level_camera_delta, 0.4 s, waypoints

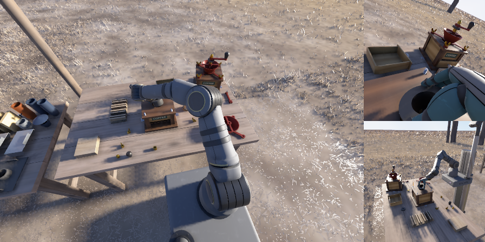R -151 577 571, -22 93 28, 75 -2 66, 65, tips 16 2 106, 20 81 107, 1 76 105. Base. Head -11 54. Camera 1526, 0 81 58, 100 0 0

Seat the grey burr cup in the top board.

R501496499521500515485t500525500i497489502m503492499 B500500500 E500499
